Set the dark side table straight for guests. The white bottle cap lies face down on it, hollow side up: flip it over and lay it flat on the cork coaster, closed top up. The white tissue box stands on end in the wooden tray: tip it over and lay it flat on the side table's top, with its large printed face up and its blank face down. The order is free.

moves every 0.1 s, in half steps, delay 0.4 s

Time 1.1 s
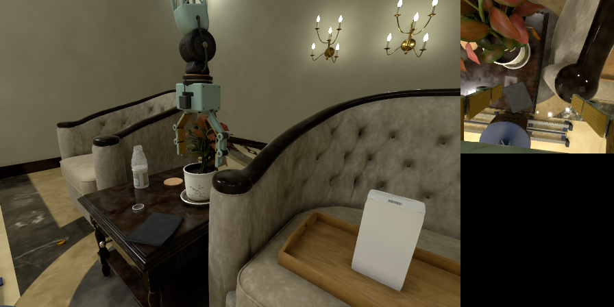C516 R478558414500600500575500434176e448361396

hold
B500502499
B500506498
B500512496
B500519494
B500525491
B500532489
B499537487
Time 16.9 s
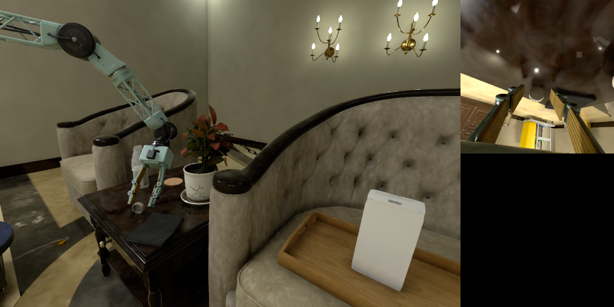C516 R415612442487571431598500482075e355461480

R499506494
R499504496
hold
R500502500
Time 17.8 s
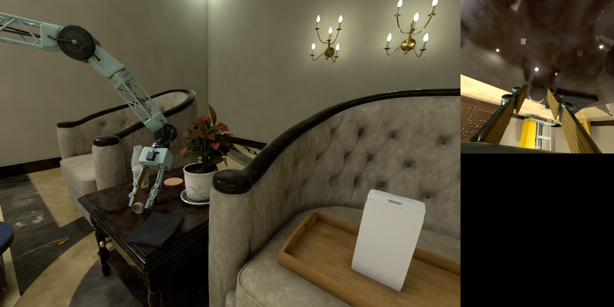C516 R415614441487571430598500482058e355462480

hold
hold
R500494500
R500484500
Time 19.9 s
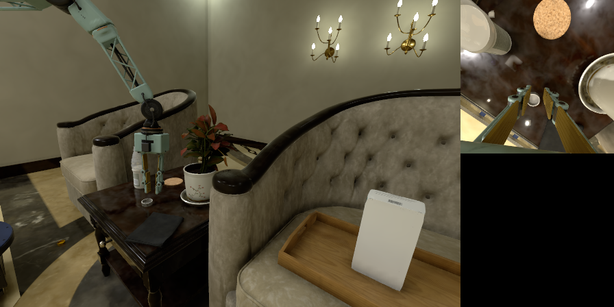C516 R421607465498600495599501485037e359423459

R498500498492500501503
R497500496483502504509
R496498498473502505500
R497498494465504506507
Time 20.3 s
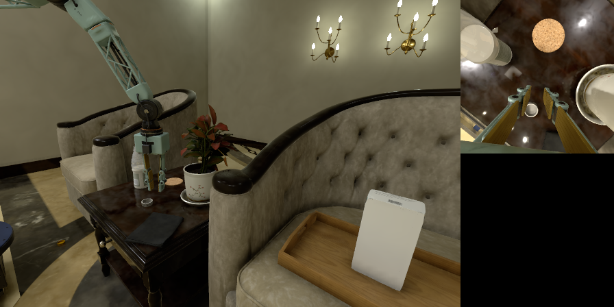C516 R421607468499600504599502485037e359423457

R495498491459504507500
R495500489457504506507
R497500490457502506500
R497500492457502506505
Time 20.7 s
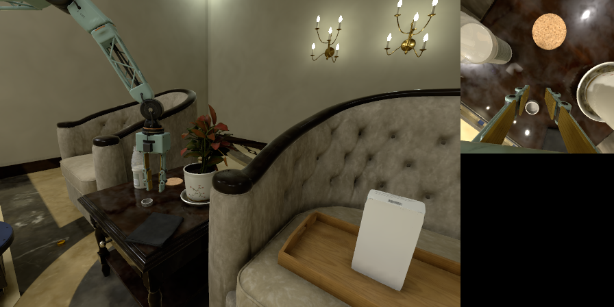C516 R421606467497600495599503484046e359424461

R497502492457502506500
R495502489455504504500
R495504491455502504500
R495502491457502504500
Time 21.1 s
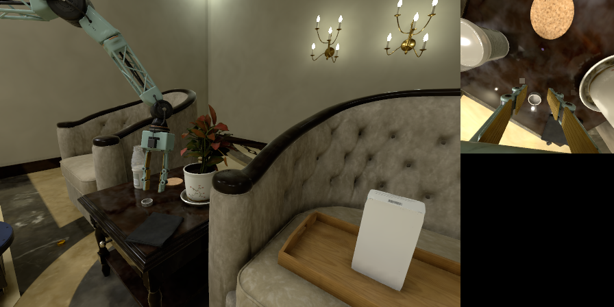C516 R420606465491595470598503481059e357432474

R497502494463502505500
R497502494471500502503
hold
R500500498490498499500
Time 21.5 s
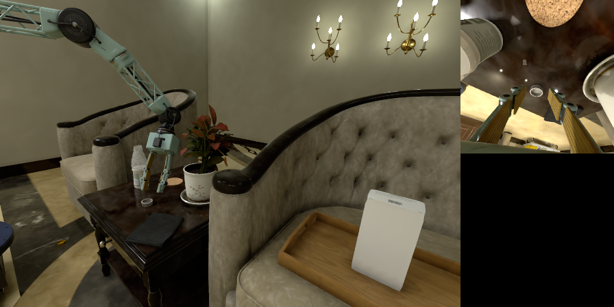C516 R419606463486583446597502477064e354450484

R500500498
hold
hold
R500500500500500500500
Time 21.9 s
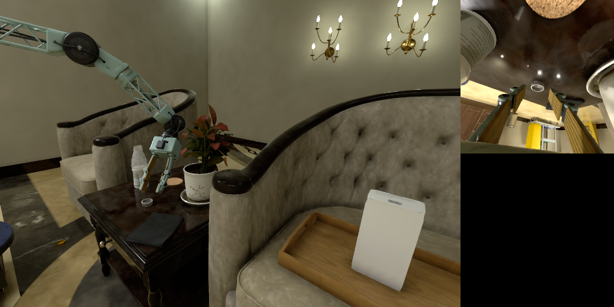C516 R419606462483572433597501476067e351466490

hold
hold
hold
R499506494500500500497
